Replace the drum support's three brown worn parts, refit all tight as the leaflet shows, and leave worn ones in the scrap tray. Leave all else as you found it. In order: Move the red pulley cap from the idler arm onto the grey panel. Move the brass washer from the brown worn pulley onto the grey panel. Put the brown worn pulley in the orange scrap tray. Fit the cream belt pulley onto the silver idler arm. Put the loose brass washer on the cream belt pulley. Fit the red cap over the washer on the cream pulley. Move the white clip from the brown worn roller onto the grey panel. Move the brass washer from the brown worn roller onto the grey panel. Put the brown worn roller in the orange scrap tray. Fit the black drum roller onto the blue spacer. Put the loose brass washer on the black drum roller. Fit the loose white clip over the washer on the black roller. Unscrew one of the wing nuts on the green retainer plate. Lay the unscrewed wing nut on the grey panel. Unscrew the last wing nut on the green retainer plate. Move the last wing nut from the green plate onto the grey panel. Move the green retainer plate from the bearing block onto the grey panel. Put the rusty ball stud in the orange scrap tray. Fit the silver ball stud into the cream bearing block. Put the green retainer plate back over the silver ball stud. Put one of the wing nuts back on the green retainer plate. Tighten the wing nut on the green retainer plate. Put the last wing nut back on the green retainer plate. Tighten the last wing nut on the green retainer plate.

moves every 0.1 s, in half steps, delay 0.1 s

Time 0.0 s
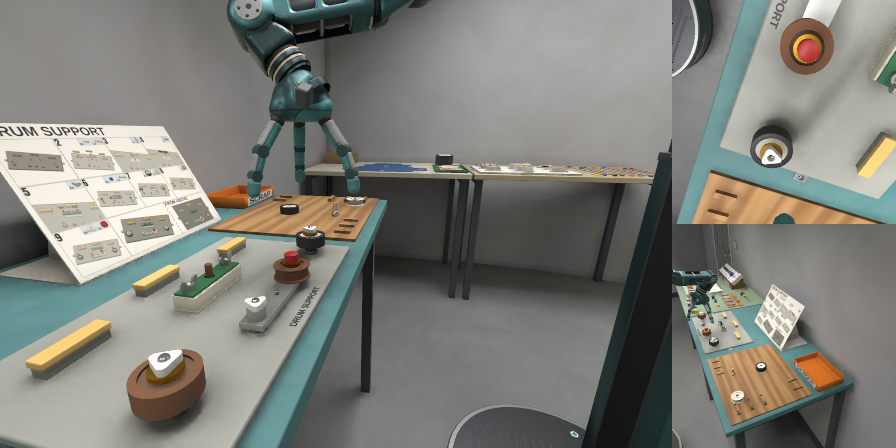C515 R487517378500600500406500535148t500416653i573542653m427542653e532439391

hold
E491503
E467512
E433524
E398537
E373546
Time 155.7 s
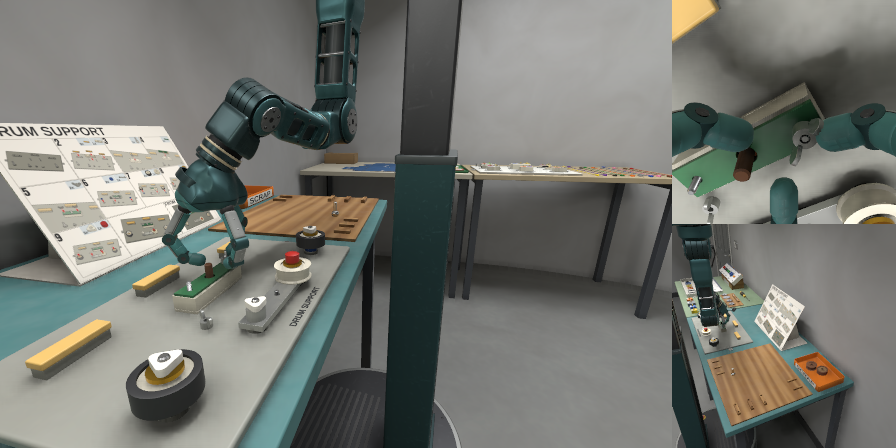C515 R454548368500600500596500528042t500471637i526515637m475515637e499493432

R477500506
R464500513
R482500525
R513500536
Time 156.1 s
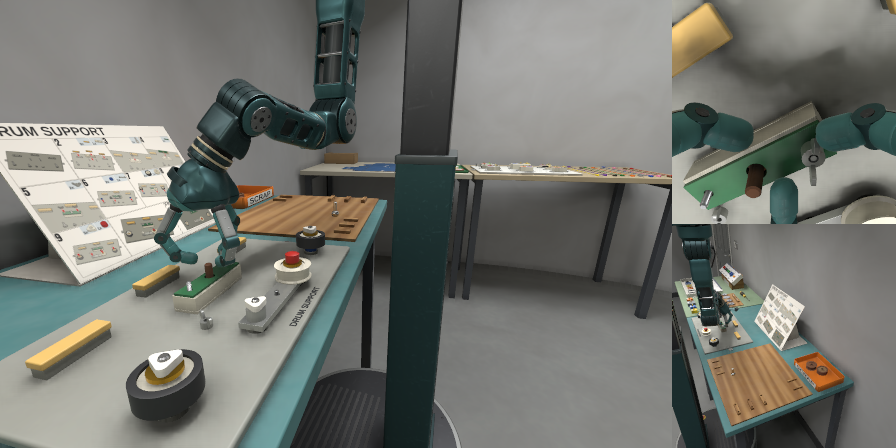C515 R450548371501600500596499528042t500471637i526515637m475515637e498493433

R535500541
R542498535
R536500505
R526500471
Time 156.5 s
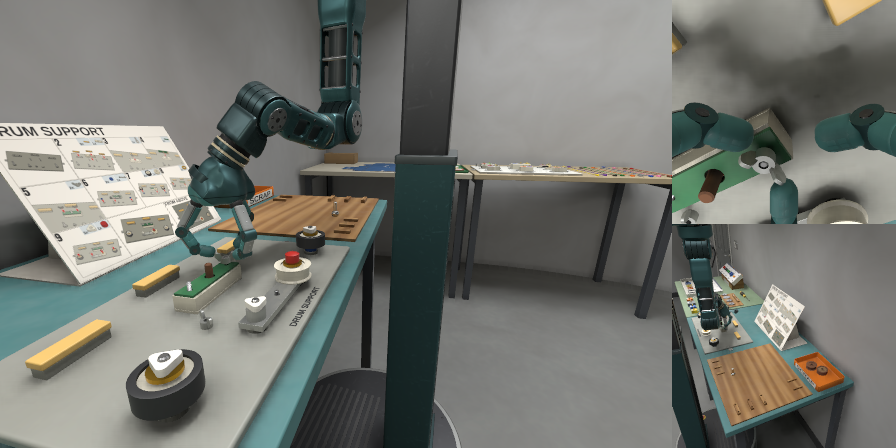C515 R457548376500600500596500528042t500471637i525515637m474515637e502494440

R514500449
R507500447
R487500466
R463500493
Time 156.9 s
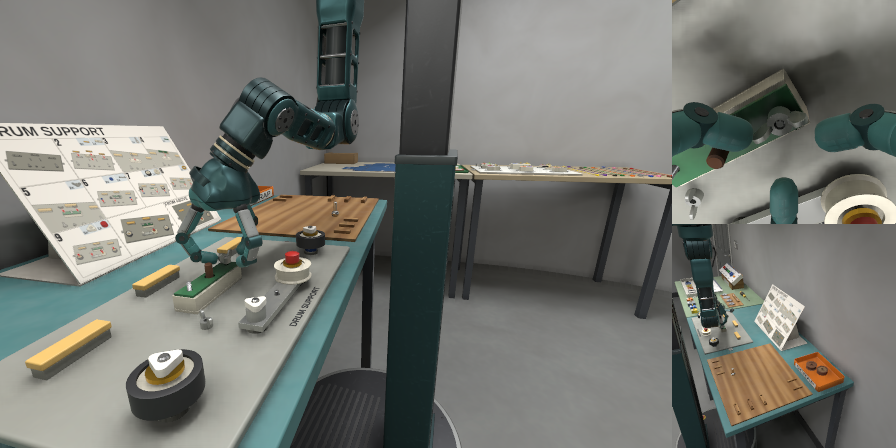C515 R457548367500600500596500528042t500471637i525515637m475515637e499493433

R450500513
R452500520
R480500528
R512500532
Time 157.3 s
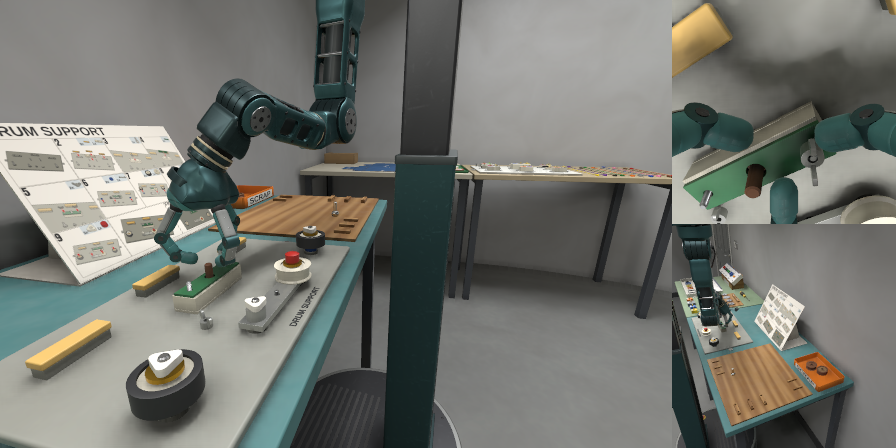C515 R450548371501600500596499528042t500471637i525515637m475515637e498493433

R520500524
hold
hold
hold
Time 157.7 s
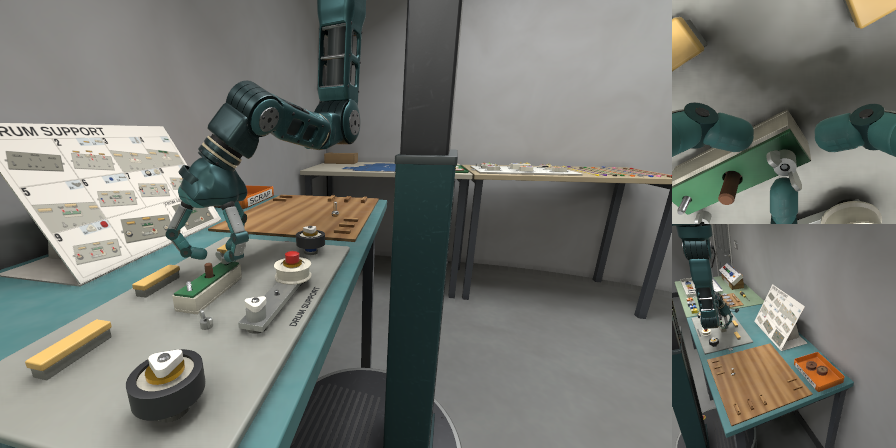C515 R452548374500600500596500528042t500471637i525515637m475515637e500494437

hold
hold
R510504491500486500500
R518508483500474500500
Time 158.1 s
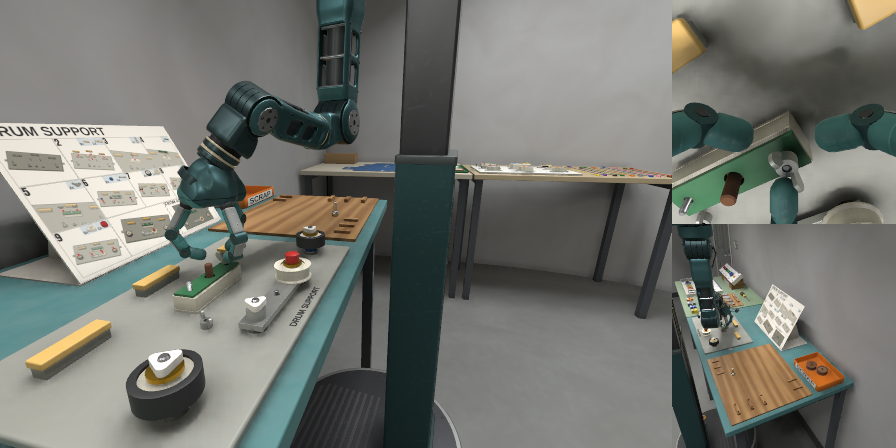C515 R453548373501600500595500531042t500471637i525515637m475515637e500494437

R517508485500478500500
R507506494500490500500
hold
hold
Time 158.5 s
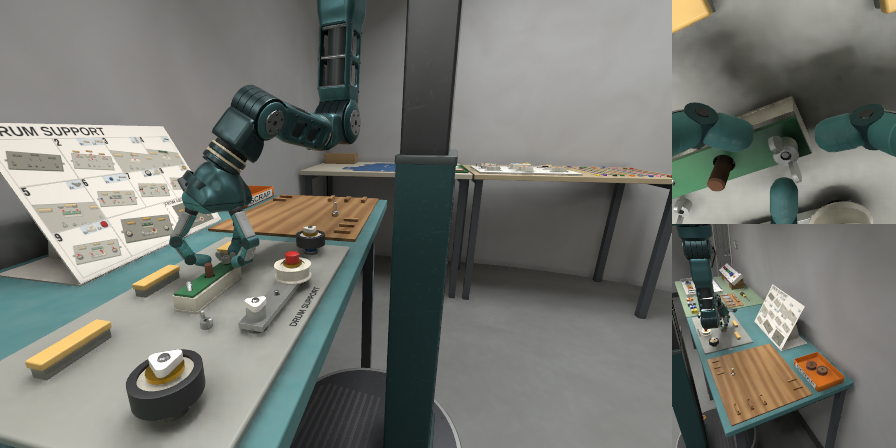C515 R455549371500600500591500540042t500471637i525515637m475515637e501494437

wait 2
Rt500505500i496497500m505497500
hold
Rt500505500i496497500
Rt500503500i496497500m505497500
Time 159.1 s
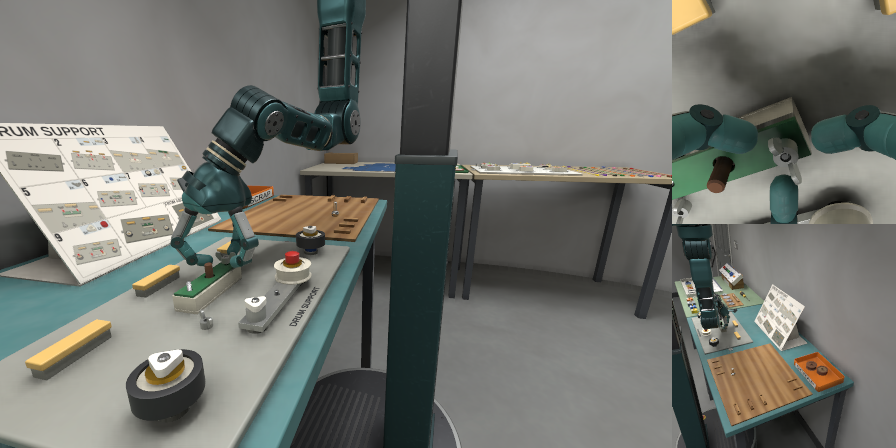C515 R455549371500600500592500540033t500475637i522513637m479512637e501494437

Rt500503500i496497500m505497500
Rt500503500i496497500
Rt500504500i495497500m505497500
Rt500504500i495497500m505497500
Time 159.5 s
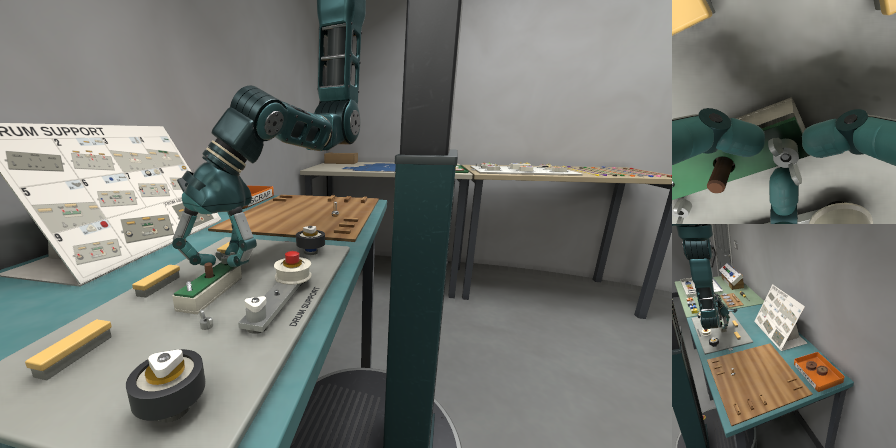C515 R455549371500600500592500540023t500479637i517510637m483510637e501494437

Rt500504500i495497500m505497500
Rt500504500i495497500m505497500
Rt500505500i499500500m501500500
Rt500501498i496498497m504498497
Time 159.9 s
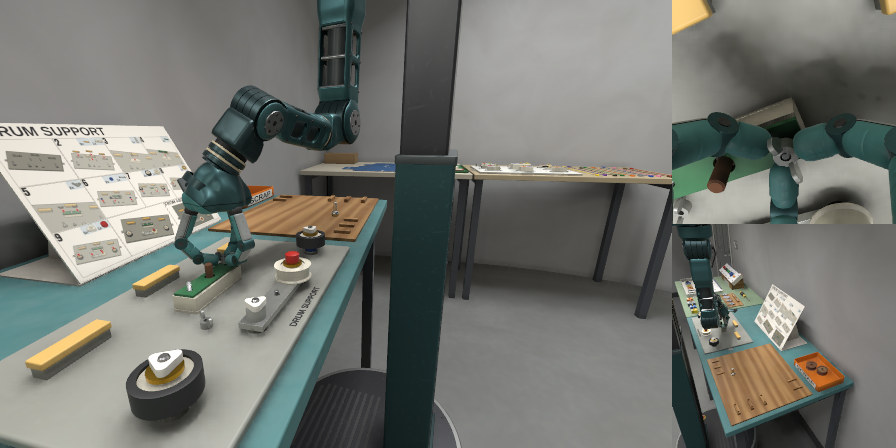C515 R455549371500600500592500540014t500483637i513508638m488507638e501494437

Rt500503496i493496494m507496494
Rt500505495i490494492m510494492
R500498500
R498494500
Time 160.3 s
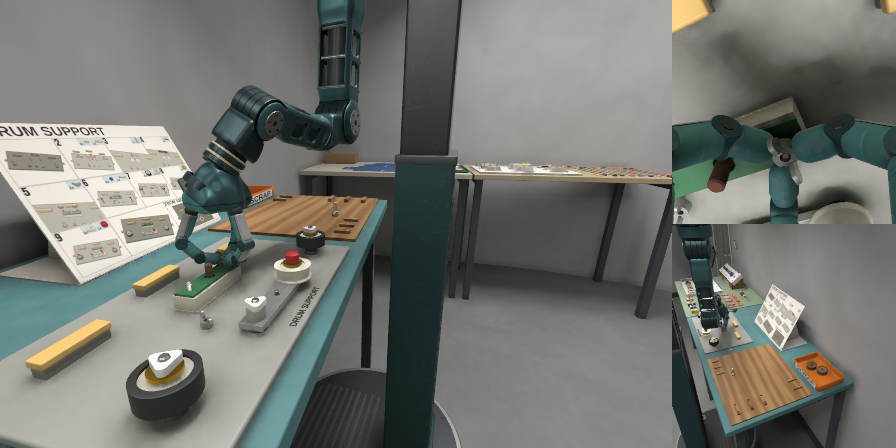C515 R455549371500600500592500540010t500486634i513507636m489506635e501494437

R498488500t500503498
R498480500
R499472504
R500468508m507496495
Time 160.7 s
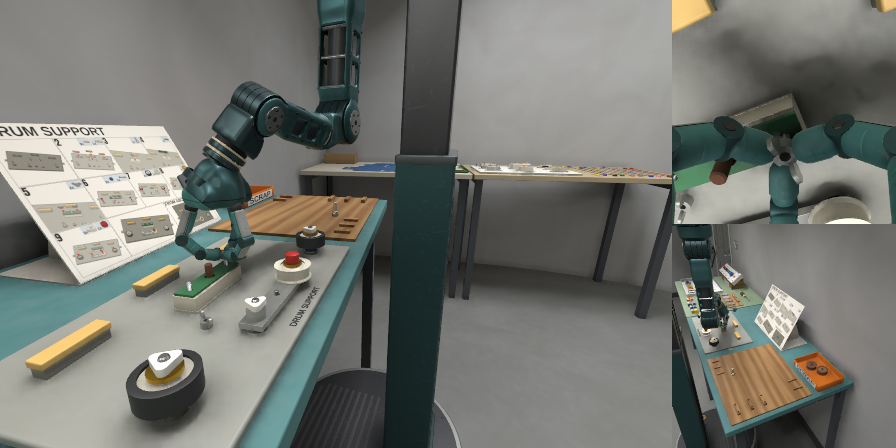C515 R455546371500600500592500540010t500486634i513507636m490506635e501494437

R502478524
R502494549
R503518569
R503538576
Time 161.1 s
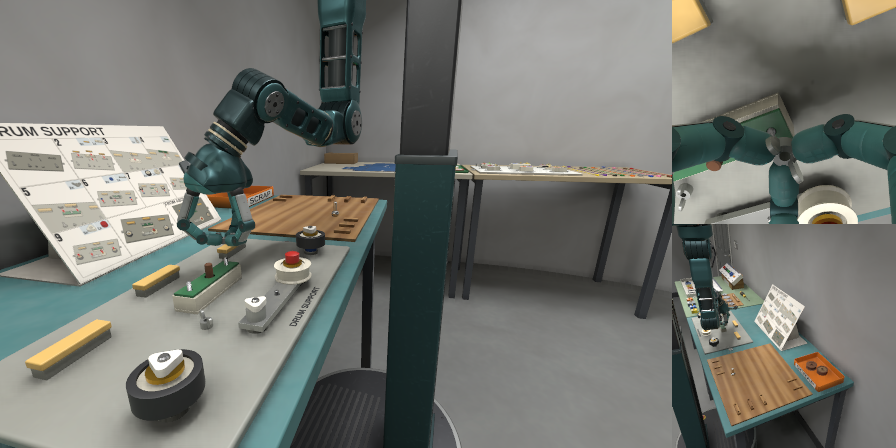C515 R455543378500600500592500540010t500486634i513507636m490506635e504494444

R501552560
R500556533
R500548508
R500534498
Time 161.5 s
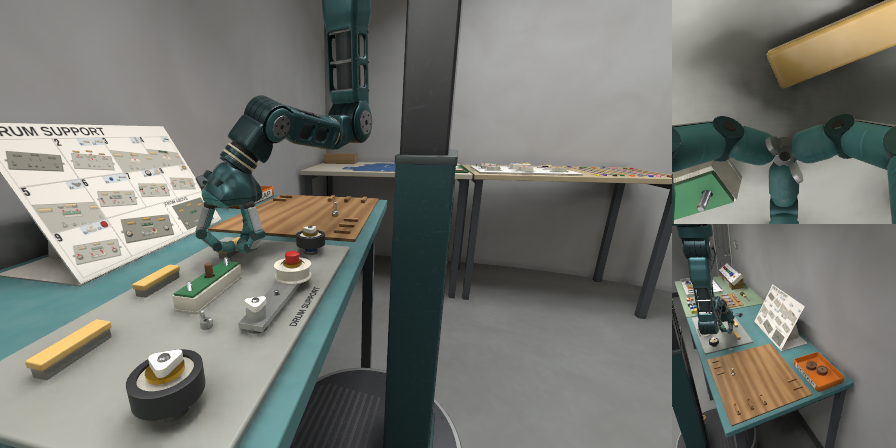C515 R455554388501600500592499540010t500486634i513507636m490506635e508493449

R500518498
hold
hold
hold
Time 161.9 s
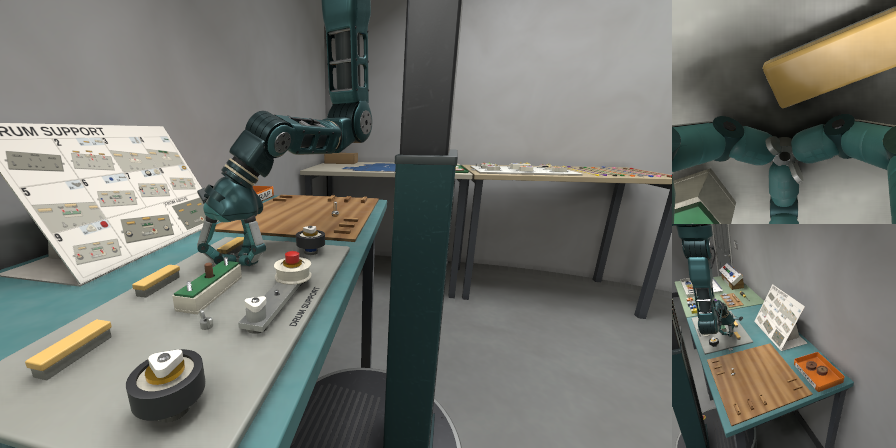C515 R455557388500600500592500540010t500486634i513507636m490506635e508493449

hold
R500502498t500502499i495497497m504498498
Rt500499500i499500500m501500500
Ri501500500m499500500
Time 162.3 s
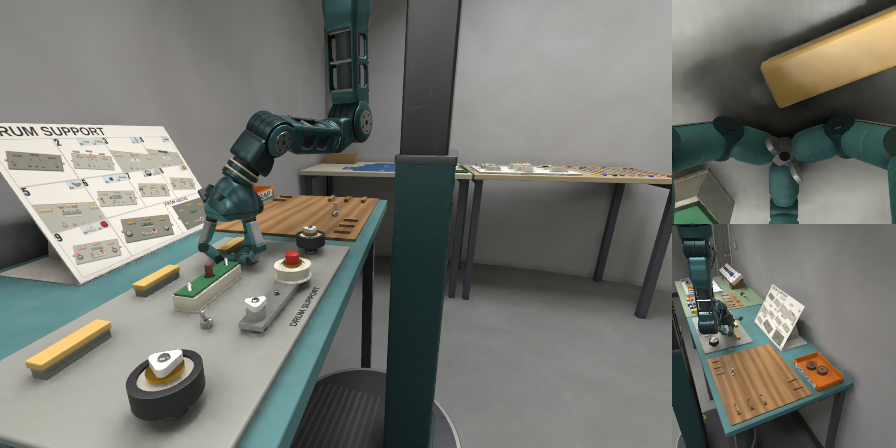C515 R455557388500600500592500540010t500486635i513507636m490506635e508493449

Rt500498500i501501500m498501500
Rt500498499i502501499m498501499
R500498500t500497500i502501499m497502500
R500490500t500491501i508504500m490506501
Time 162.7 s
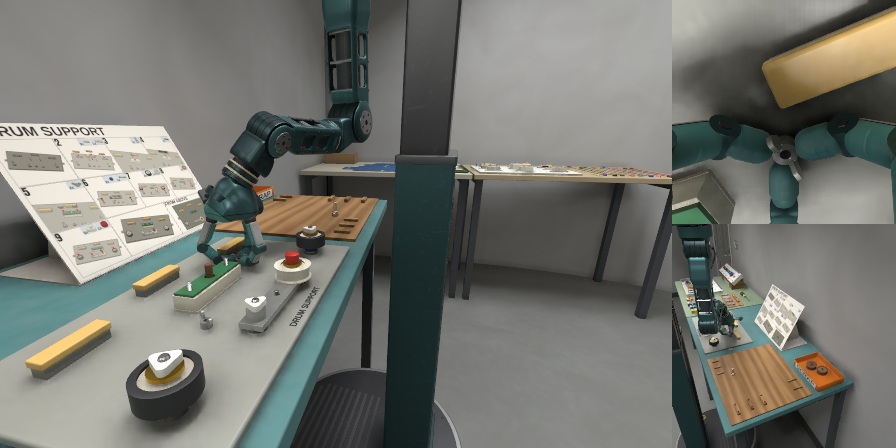C515 R455557388500600500592500540015t500483634i515509636m488507635e508493449

R500482500t500486502i511507500m486508501
R500470500t500484507i515508506m483510506
R500460502t500483514i516509513m483510513
R500446500t500484515i516509515m484509515
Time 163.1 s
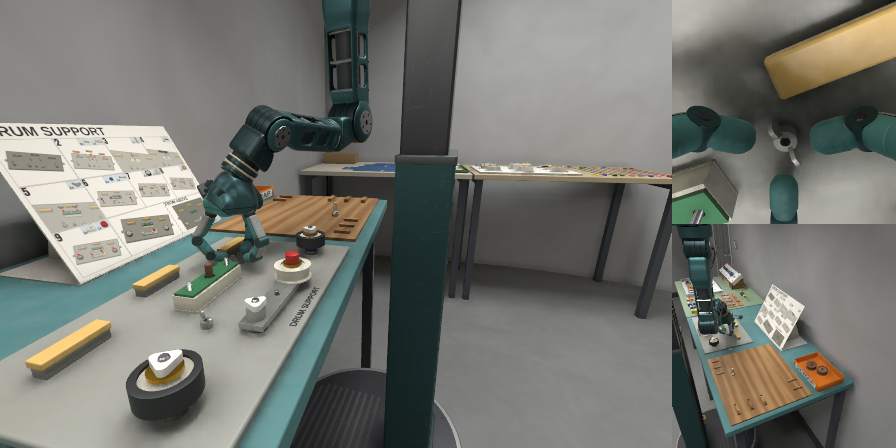C515 R455553388500600500592500540047t500467640i528516640m473516639e508493450

R500438498500502500500t500484509i516509510m484509510
R496440491500506500500t500483503i515509504m485509504
R491452482500512500500t500482501i515509501m485509501
R487468472500520500500t500480500i515509500m484509500
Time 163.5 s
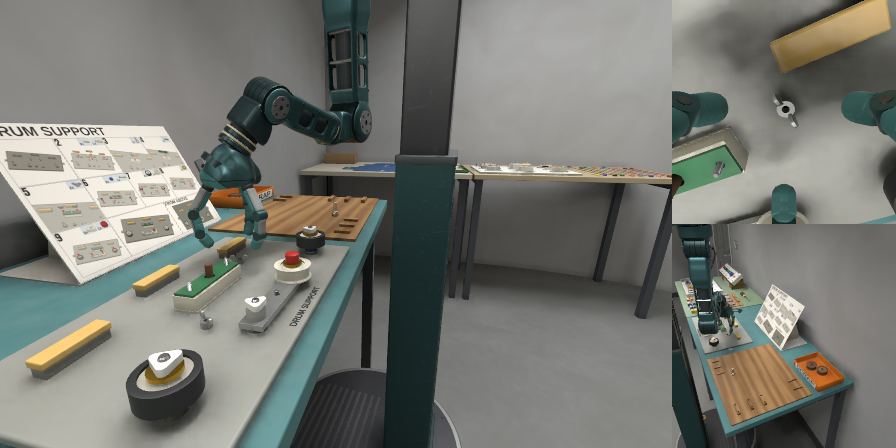C515 R454540386500600499593500536098t500443652i550529653m451529652e507493447

R483482467502524500500t500481500i516509500m484509500
R483492465502526500500t500484501i516509500m484509500
R483496465500526500500t500489500
R483498465500526500500
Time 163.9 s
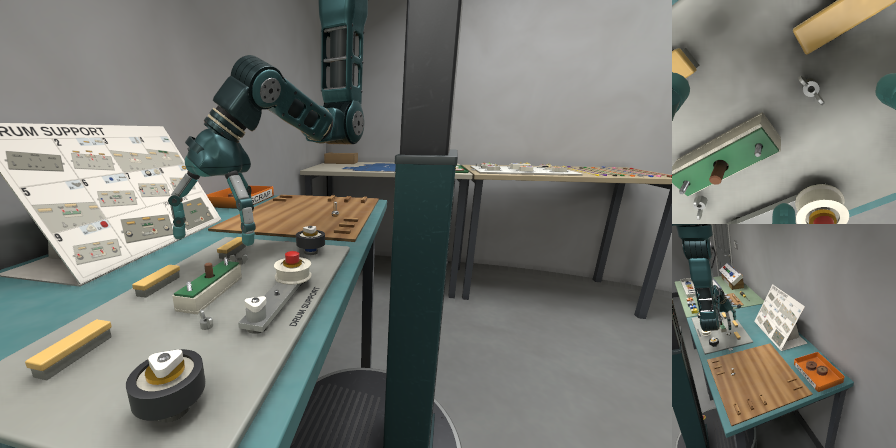C515 R451537380500600500598500521139t500422653i567539653m433539653e501494438

R485498465500524500500
R483498467500524500500
R483500467500526500500
R483502465500526500500
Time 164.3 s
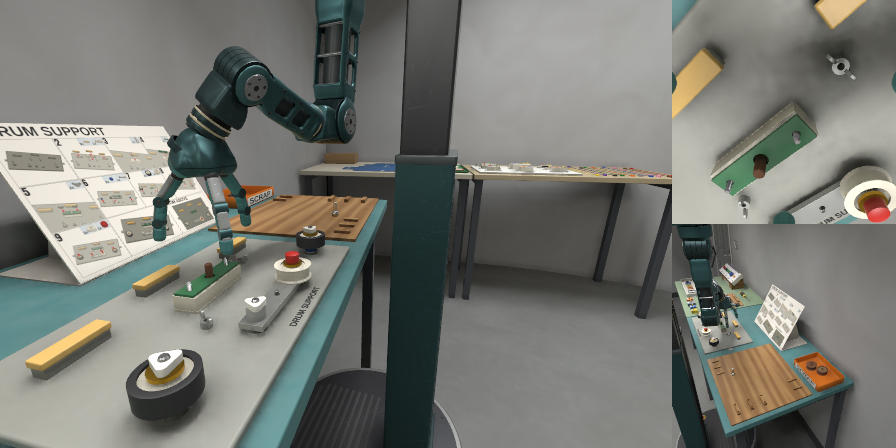C515 R448537372500600500600500501146t500419652i570541653m430541652e496493429

R485502465500524500500
R483502465500524500500
R483506467500524500500
R487518472500522500500
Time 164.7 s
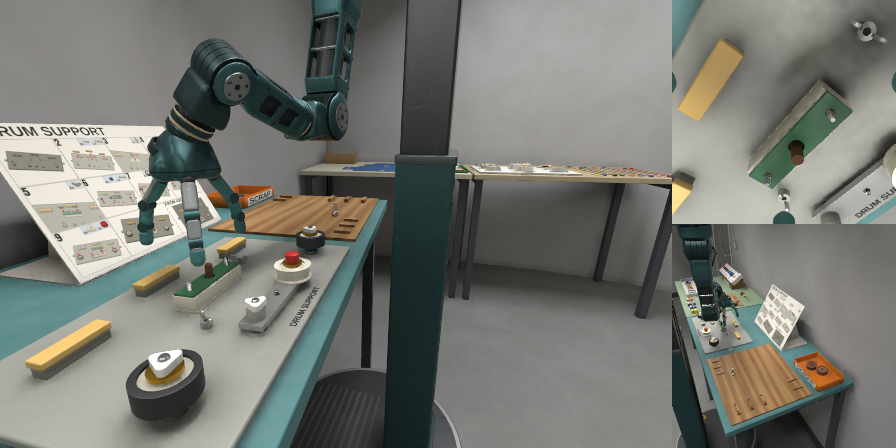C515 R445537366500600500599500485146t500419652i570541653m430541652e492490420

R491530482500516500500
R495536489
R499536496
R500528500
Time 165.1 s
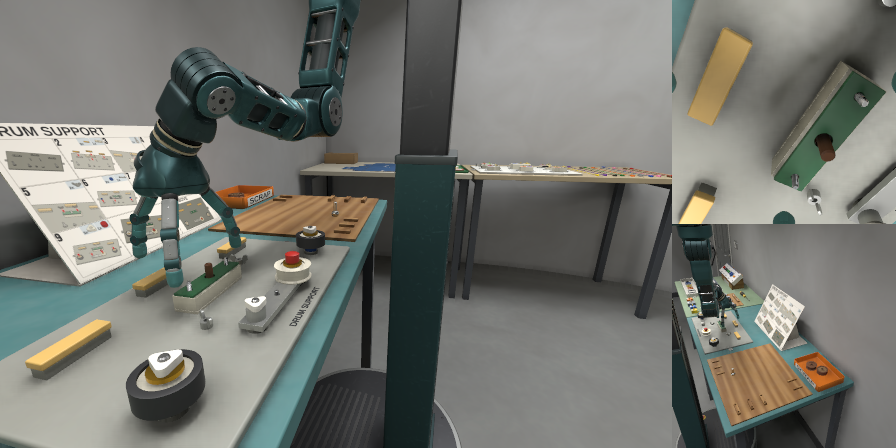C515 R443544362501600500597499476146t500419652i570541653m430541652e490489417

R500520502
R500516502
R500514500
R500510500
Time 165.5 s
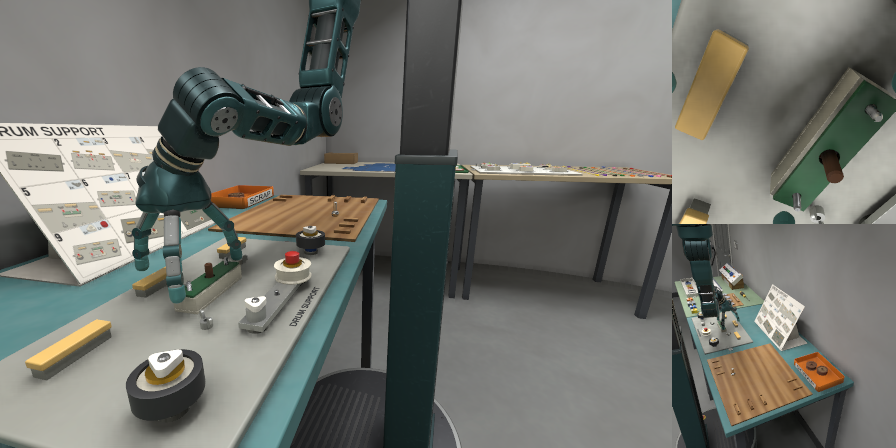C515 R443548362501600500597500476146t500419652i570541653m430541652e490489417

hold
hold
hold
Ri495497501m505497501
Ri491495503m509495503
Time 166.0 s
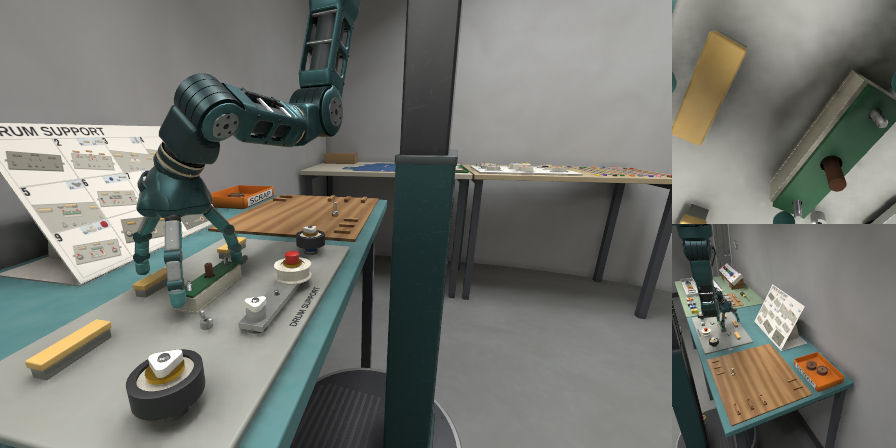C515 R443549362500600500597500476144t500419652i570540653m431540653e490489417

Ri491495503m509495503
Ri491495502m509495502
Ri491495502m509495502
hold
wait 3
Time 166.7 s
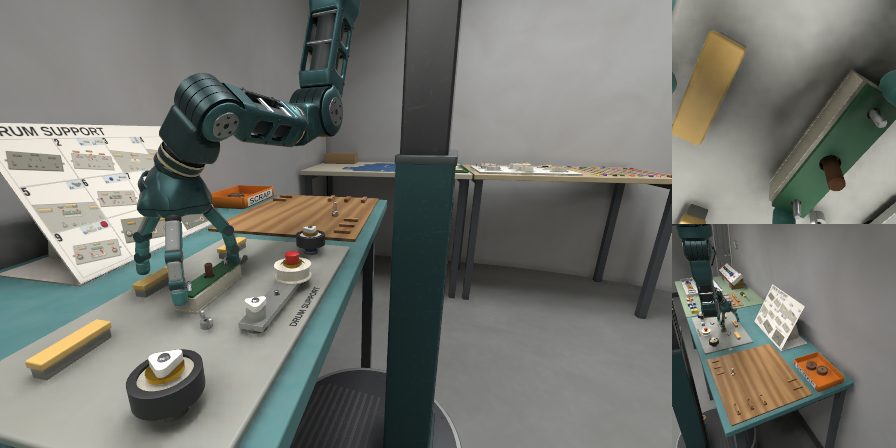C515 R443549362501600500597500476136t500419653i564537654m436537654e490489417

R500490500
R500480500
R500474500
R500472500
R500470500
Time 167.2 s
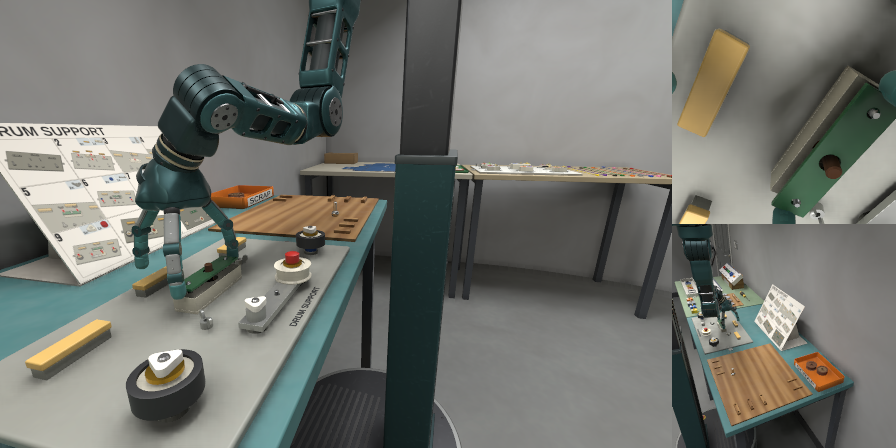C515 R443545362500600500597500476136t500419653i564537654m436537655e490489417

R498468500
R490468502
R479472505
R452482512
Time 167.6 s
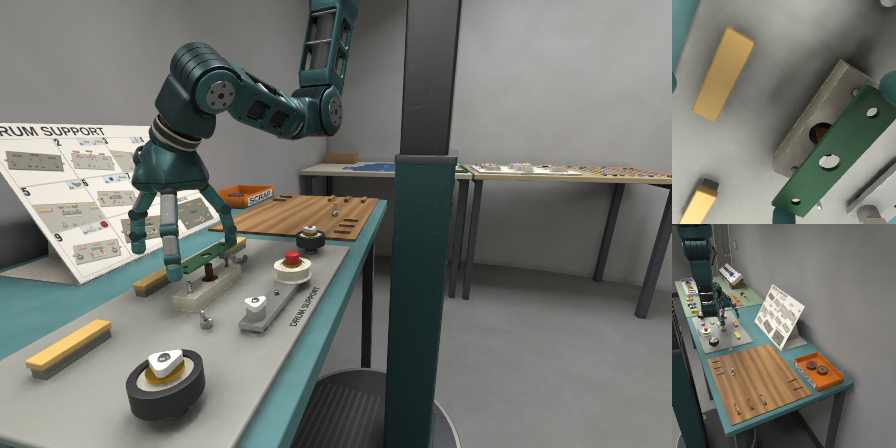C515 R442539363500600500597500476136t500419653i564537654m436537655e489489416

R428498518
R414520519
R416538519
R436548516
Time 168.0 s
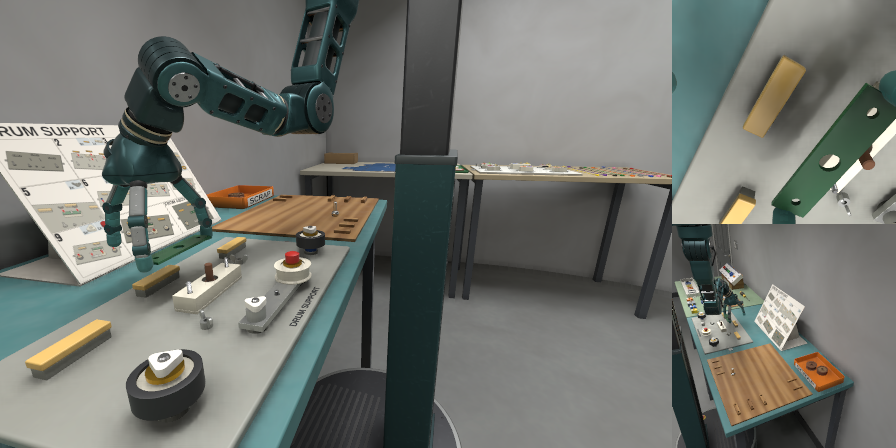C515 R427540366501600500597499476136t500419653i564537654m436537655e482487415

R461548510
R483536506
R496522501
R500512500
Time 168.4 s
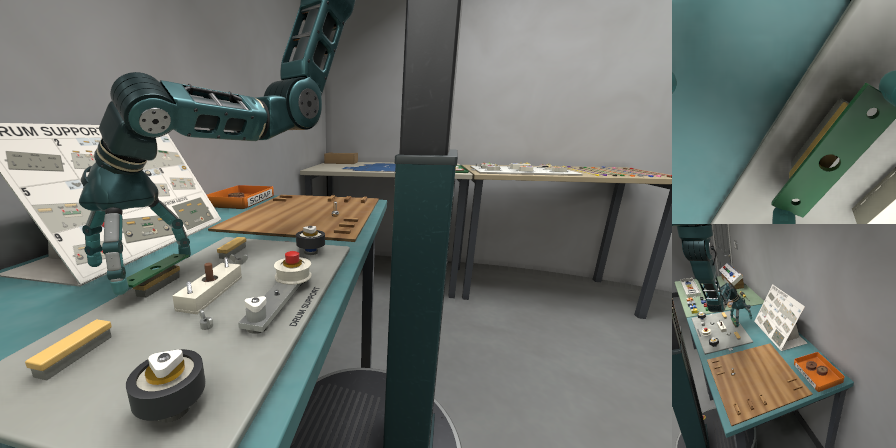C515 R420549368501600500597499476136t500419653i564537654m436537655e479486414

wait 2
Ri500500501m500500501
Ri499500501
Ri498499502m502499502
Rm502499502
